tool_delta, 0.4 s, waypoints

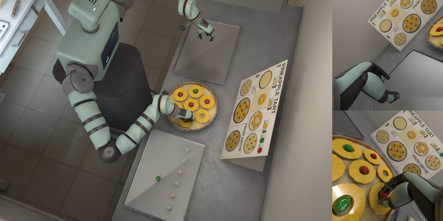R -24 1249 479, 0 100 0, 99 0 -15, 15, tips 13 25 105, 21 53 106, 6 54 106. L 89 1158 864, -1 100 0, -95 0 32, 24, tips 13 -14 105, 13 -65 106, 5 -37 62. Base. Camera 1293, -9 92 39, 100 9 0

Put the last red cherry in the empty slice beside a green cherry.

R499500489500500500514t500491500i500508500m500508500 L500500500500500500501t501500500i500499500m500500500 B500500500
